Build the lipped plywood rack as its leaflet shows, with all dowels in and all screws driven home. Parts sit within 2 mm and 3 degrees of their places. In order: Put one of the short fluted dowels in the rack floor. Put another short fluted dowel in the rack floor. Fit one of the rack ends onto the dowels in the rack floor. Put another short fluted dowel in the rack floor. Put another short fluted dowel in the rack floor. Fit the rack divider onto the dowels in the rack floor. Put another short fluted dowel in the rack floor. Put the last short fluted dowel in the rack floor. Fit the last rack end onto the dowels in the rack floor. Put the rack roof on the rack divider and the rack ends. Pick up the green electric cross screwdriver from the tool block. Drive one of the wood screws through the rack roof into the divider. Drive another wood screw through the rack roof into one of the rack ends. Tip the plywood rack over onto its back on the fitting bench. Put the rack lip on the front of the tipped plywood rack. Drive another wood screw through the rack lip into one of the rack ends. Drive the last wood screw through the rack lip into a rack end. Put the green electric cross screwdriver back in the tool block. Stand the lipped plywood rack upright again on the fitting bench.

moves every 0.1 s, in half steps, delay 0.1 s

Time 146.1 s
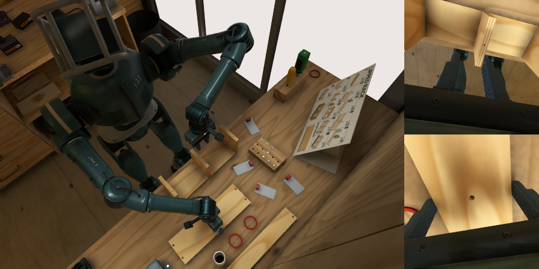C560 R484780307501600499435501576110e414699315 L479730371499600500425499433033e518657433

R498514499
hold
hold
R498514499
R498516499
R498516499
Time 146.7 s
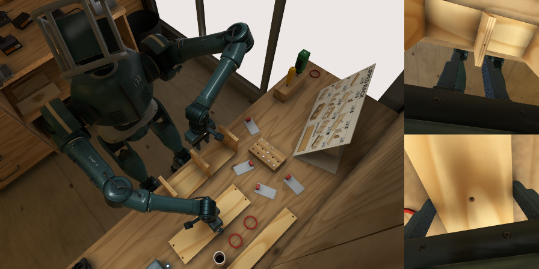C560 R484781307501600500435501576110e414700315 L479730371499600500425499433033e518657433

R500514500499500502500
hold
hold
R500506500500500500460
R500506500500500500490
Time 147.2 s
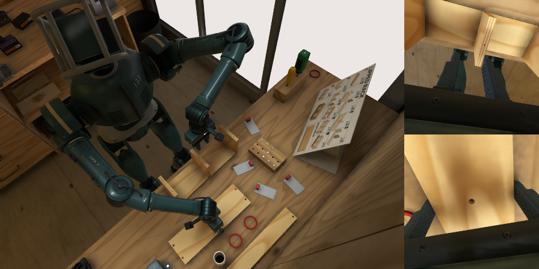C560 R484782307500600500435500576110e415701316 L479730371499600500425499433033e518657433

R500506500500500500490
R500506500498500499490
hold
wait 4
R500484500
R500464500
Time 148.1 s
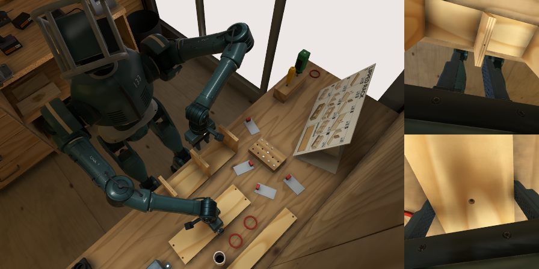C560 R484782307500600500435500576109e415701316 L479730371499600500425499433033e518657433

R503448499
R499452502
R500470500
hold
R500498500
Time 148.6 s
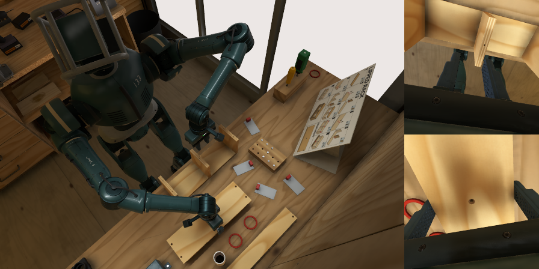C560 R484773307500600499435501576109e413695313 L479730370499600500425499433033e518657433

hold
R500496500500498500500 L501498503
R500484500500492500500 L512490513
R500470500500486500500 L528478527
R500450500500476500500 L547462543
